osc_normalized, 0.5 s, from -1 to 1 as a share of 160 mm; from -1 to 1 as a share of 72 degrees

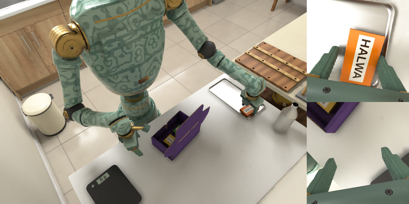R 360 -192 157, 10 22 -97, 90 -44 0, 80. L 487 444 19, 2 18 -98, 99 -11 0, 66. Base. Camera 801 -361 1001, -54 33 -77, 59 80 -7

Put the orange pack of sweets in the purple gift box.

[0.000, 0.000, 0.000, 0.000, 0.000, 0.000, -0.45, 0.002, 0.001, 0.005, 0.000, 0.000, 0.000, -0.10, 0.000, 0.000, 0.000]
